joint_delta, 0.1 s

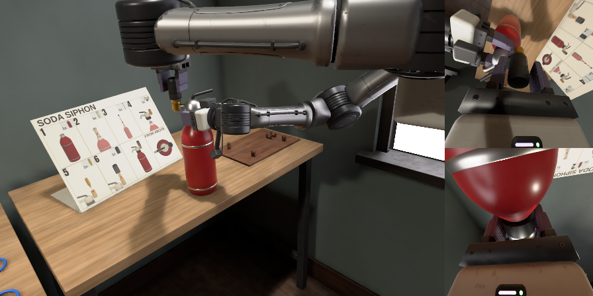R joints 46 -6 -69 78 -39 -78 -102, 609 120 242, 99 -9 -14, 9 100 0, 52. L joints 92 27 -89 74 92 -92 -29, 634 158 331, 0 -1 -100, 97 25 0, 44. Torso joints 379. Base. Camera -56 693 518, 64 -65 -40, -73 -67 -8

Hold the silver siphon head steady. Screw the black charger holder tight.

R500500500501500499498492 L494500508502491496767500 B500500500
